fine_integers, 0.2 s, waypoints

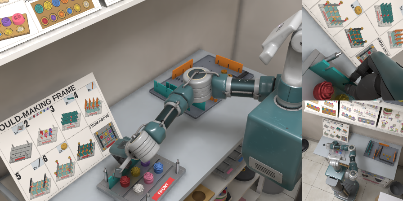R 455 257 65, 10 -25 -96, 99 6 8, 0, tips 16 36 124, 17 51 125, 6 45 65, -10 42 57, -22 41 52. Base. Camera -220 868 1034, 53 -59 -61, -75 -66 -1
45469,25654,6502,19913,20930,-1700,0,1581,3564,12434,1667,5095,12543,618,4481,6457,-1018,4225,5717,-2181,4081,5219,0,0,0

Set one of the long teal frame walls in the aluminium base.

45406,25801,6368,19971,21000,-1635,0,1670,4397,12179,1773,4513,12313,619,4483,6448,-1043,4162,5774,-2133,4084,5286,-19,-18,2
